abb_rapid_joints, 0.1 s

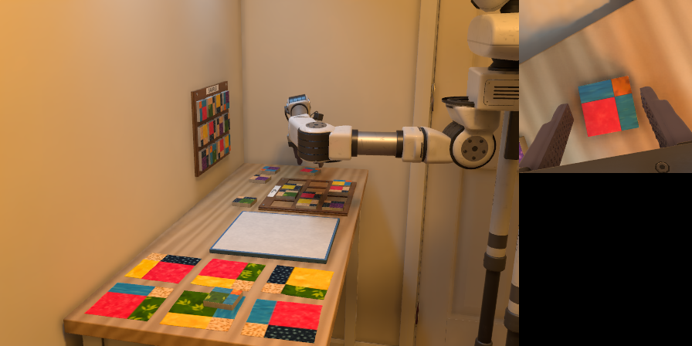R joints -11 89 84 90 80 74 28, 681 -397 840, -11 -40 -91, -96 27 0, 67. Torso joints 526. Base. Camera 414 1336 1283, 24 -93 -26, -97 -24 -1
MoveAbsJ [-11.3,89.0,83.6,90.0,79.9,74.4,28.0], vmax, fine, tool0;
g_MoveTo 67.4;
Set_torso [525.5];
Set_base [0.0,0.0,0.0];

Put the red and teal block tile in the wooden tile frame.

MoveAbsJ [-11.5,87.8,84.7,90.3,81.0,73.2,28.3], vmax, fine, tool0;
g_MoveTo 72.6;
Set_base [-0.1,0.3,0.0];
